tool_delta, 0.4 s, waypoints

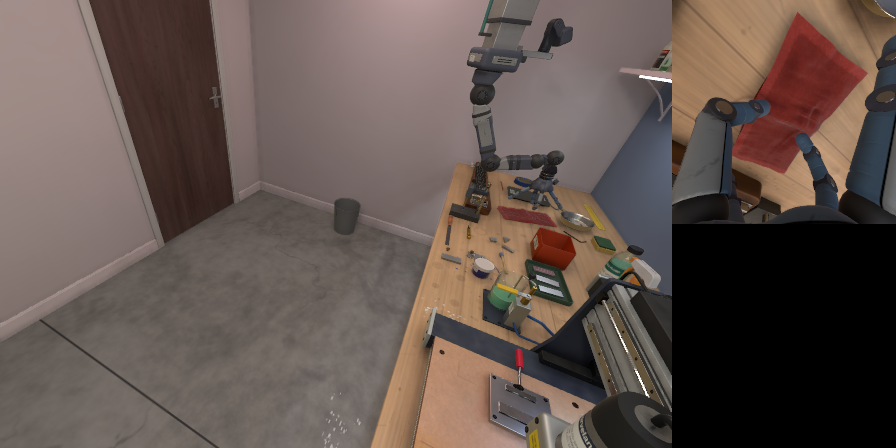R 1099 631 1273, 7 100 -3, -41 0 -91, 50, tips 0 -33 147, 114 0 129, 0 33 146, -114 0 129. Base. Camera 1503, 5 56 83, 100 -10 0

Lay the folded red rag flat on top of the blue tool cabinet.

R471516504498504440501t500500500i500500500m500500500r499500500 B500500500
